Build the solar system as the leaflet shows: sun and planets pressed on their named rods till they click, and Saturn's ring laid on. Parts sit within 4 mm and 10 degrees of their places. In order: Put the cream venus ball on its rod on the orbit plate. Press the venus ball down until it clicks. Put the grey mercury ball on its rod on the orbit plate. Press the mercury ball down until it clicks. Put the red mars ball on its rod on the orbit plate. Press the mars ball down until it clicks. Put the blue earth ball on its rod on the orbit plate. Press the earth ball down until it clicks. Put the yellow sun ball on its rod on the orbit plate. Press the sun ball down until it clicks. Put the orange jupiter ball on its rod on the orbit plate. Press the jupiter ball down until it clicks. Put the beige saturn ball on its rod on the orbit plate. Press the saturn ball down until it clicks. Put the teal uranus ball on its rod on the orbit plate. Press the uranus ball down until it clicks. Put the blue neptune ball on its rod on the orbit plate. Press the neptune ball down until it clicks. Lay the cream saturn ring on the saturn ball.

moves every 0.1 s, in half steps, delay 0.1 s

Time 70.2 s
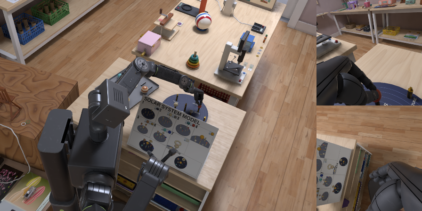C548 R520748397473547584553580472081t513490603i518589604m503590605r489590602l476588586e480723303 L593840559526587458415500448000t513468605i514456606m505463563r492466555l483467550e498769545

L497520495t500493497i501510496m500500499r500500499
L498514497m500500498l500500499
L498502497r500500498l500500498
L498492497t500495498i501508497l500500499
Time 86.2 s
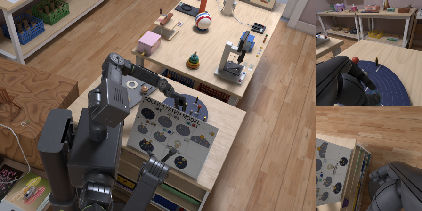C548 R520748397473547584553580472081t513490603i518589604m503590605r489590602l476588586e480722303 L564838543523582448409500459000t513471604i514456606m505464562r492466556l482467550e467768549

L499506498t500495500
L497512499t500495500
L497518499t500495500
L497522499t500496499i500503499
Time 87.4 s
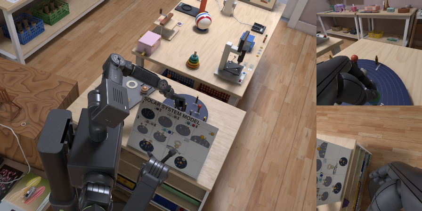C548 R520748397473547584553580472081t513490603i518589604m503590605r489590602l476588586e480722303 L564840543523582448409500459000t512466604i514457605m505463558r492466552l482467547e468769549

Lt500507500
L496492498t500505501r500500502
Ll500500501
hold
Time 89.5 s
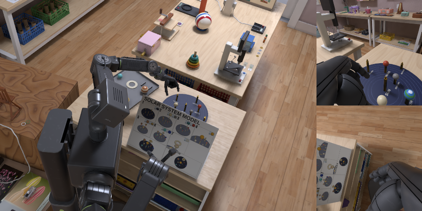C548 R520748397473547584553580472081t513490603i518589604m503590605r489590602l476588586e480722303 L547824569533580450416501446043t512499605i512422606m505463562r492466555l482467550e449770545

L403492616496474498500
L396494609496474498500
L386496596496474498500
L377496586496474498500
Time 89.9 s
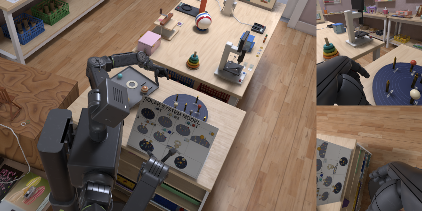C548 R520748397473547584553580472081t513490603i518589604m503590605r489590602l476588586e480722303 L532822589541578453425500434044t512499605i513422606m505463562r492466555l482467550e444773543

L366500573498476497500
L361500560498476497500
L354504543498476497500
L352506528498478497500
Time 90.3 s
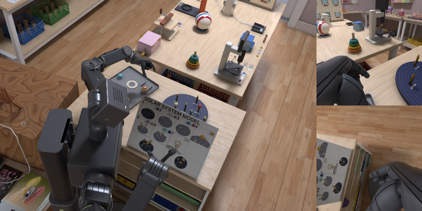C548 R520748397473547584553580472081t513490603i518589604m503590605r489590602l476588586e480722303 L511822601549576458434500425044t512499605i513422606m505463562r492466555l482467550e437776539

L349508516498478497500
L348510504498478497500
L349514497497474495500
L349520490497472495500
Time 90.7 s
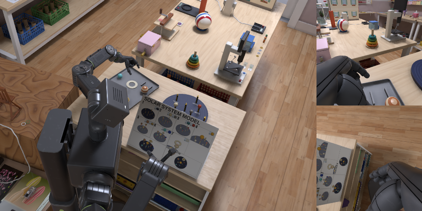C548 R519748397473547584553580472081t513490603i518589604m503590605r489590602l476588586e480722303 L487824604555575463444500417044t512499605i513422606m505463562r492466555l482467550e426779531

L352532488497472495500
L360548485498474497500e458516456
L380570484498480497500e476516470
L407586484499486498500e495524484
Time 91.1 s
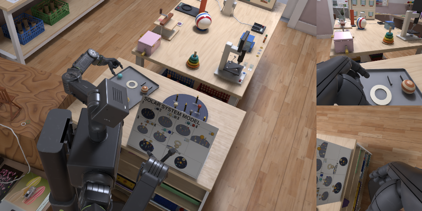C548 R519748397473547584553580472081t513490603i518589604m503590605r489590602l476588586e480722303 L464830603563573471458500409044t512499605i513422606m505463562r492466555l482467550e418782523

L445592485
L477588486498494501500
L498574489
L506554491498496501500
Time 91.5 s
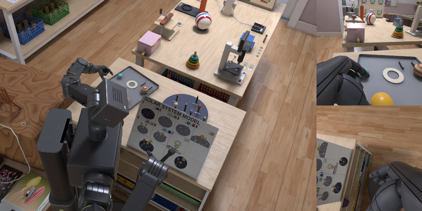C548 R519748397473547584553580472081t513490603i518589604m503590605r489590602l476588586e480722303 L455844601565572474463500407044t512499605i513422606m505463562r492466555l482467550e420789522

L507532496
hold
hold
L502500499
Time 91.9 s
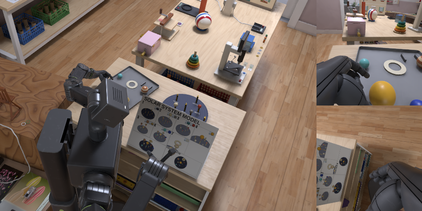C548 R519748397473547584553580472081t513490603i518589604m503590605r489590602l476588586e480722303 L456850600565572474464500407044t512499605i513422606m505463562r492466555l482467550e422792522

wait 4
L502498499
hold
hold
L511508495
L518516491e498500497
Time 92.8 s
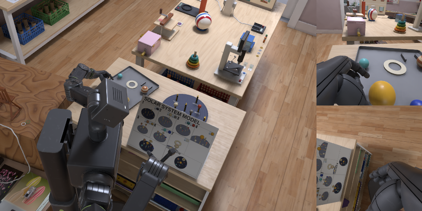C548 R519748397473547584553580472081t513490603i518589604m503590605r489590602l476588586e480722303 L456850600565572475464500407044t512499605i513422606m505463562r492466555l482467550e422792522

L524522489e500502496
L520520490e499500498
L516514492
L511510495
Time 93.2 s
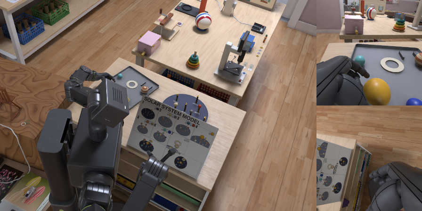C548 R519748397473547584553580472081t513490603i518589604m503590605r489590602l476588586e480722303 L460853599565572475464500407044t512499605i513422606m505463562r492466555l482467550e422792522

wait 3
Lt500499500
Lt500497500i500502500
hold
Lt500497500i500502500
Lt500497500i500502500
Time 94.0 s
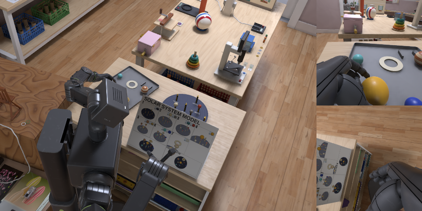C548 R519748397473547584553580472081t513490603i518589604m503590605r489590602l476588586e480722303 L460854599565572474464500407039t512495605i513425606m505463562r492466555l482467550e422792522

Li500502500
Lt500498500i500502500
Lt500498500i500502500
Lt500498500i500502500
Lt500497500i500502500
Li500502500
Lt500497500i500502500
Lt500497500i500502500
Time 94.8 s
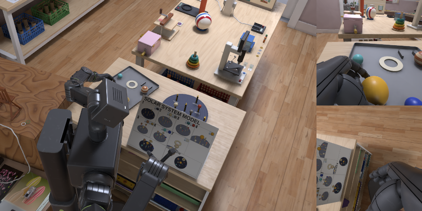C548 R519748397473547584553580472081t513490603i518589604m503590605r489590602l476588586e480722303 L460854599565572474464500407033t512491605i513429606m505463562r492466555l482467550e422792522

Lt500502500
Lt500499500i500500499
Lt501492499i501507499m500500499r500500499l501500499
Lt501484498i501514499m500500497r500500497l501500498
Lt501482498i501516499
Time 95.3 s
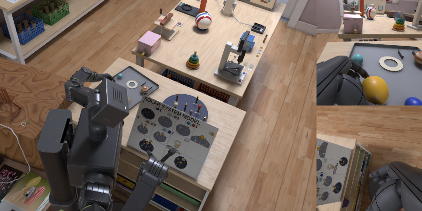C548 R519748397473547584553580472081t513490603i518589604m503590605r489590602l476588586e480722303 L460854599565572474464500407030t513490604i513430605m505463561r492466554l482467549e422792522

Lt501481497i501520497m500500497l501500498
Lt501481497m500500497r500500498l501500498
Lr500500498
Lm500500497r500500498l500500498
hold
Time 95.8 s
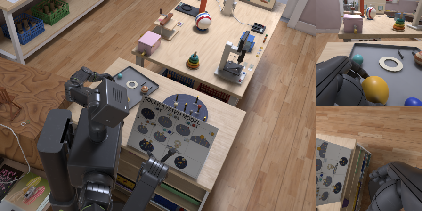C548 R519748397473547584553580472081t513490603i518589604m503590605r489590602l476588586e480722303 L460854599565572475464500407029t513489605i512431605m505463556r492466551l483467545e422792522

Lm500500498r500500498l500500498
hold
L501498497m500499498r500499498l500499499
L501494497
L501484497e490482499
L502466499e484468501
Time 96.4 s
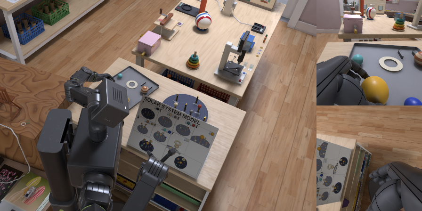C548 R519748397473547584553580472081t513490603i518589604m503590605r489590602l476588586e480723303 L460853598565572475464500407030t513489605i512431605m505462553r492466548l482466544e421792522

L514442503500502500500r499499499l500499499e481452503
L534414509e479444504
L560398519502504499500
L584394524
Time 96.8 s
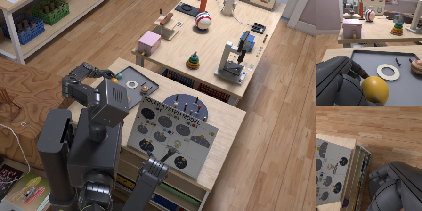C548 R519748397473547584553580472081t513490603i518589604m503590605r489590602l476588586e480722303 L465842600564572474463500407030t512489605i512431605m505462553r491465548l482465543e418783523

L605402530502508499500
L620412535500514500500e542462551
L627420540500518500500
L633428541500520500500e577490565
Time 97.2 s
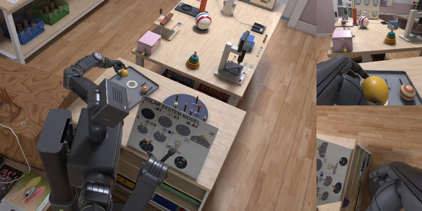C548 R519748397473547584553580472081t513490603i518589604m503590605r489590602l476588586e480722303 L482827605563572470457500410030t512489605i512431605m505462553r491465547l482465543e423776530

L635434540500520500500t500481497i503519497r500499499
L639438535501518497500
L640442527502516499500
L645448515502516499500
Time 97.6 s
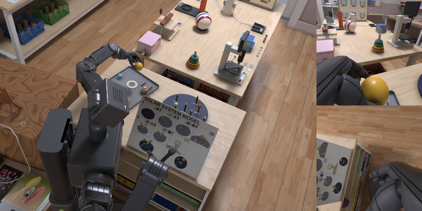C548 R520748397473547584553580472081t513490603i518589604m503590605r489590602l476588586e480722303 L504817611559572463448500415030t511489605i514431605m505462553r491464547l482465543e438774540

L645456497500516500500
L645464479500516500500
L641474457502512499500
L636486437502510499500t503481497
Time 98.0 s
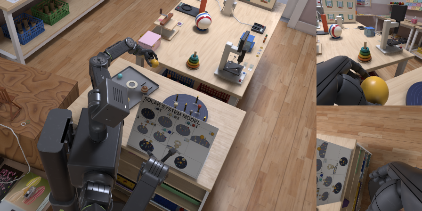C548 R520748397473547584553580472081t513490603i518589604m503590605r489590602l476588586e480722303 L528811609555572458440500420030t511489605i514431605m505462553r491464547l482465543e452771546

L625498418502508499500
L614508404500508500500
L603518389500508500500
L593526382499508498500
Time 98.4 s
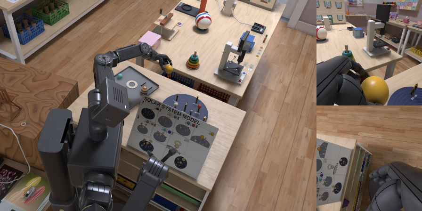C548 R520748397473547584553580472081t513490603i518589604m503590605r489590602l476588586e480722303 L547812595553572456437500423030t512489605i514431605m505462553r491464547l482465543e455768547

L585532377499510498500
L582536376499510498500
L577540380500510500500
L575544383t503481497i500518497
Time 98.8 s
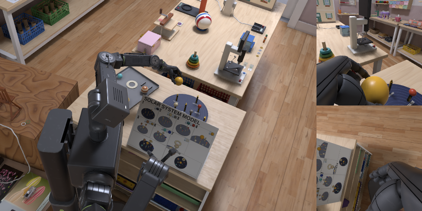C548 R520748397473547584553580472081t513490603i518589604m503590605r489590602l476588586e480722303 L561818576551572453433500426030t512489605i514431605m505462553r491464547l482465543e459765548

L565548397500506500500
L553552412
L536552437
L520546461
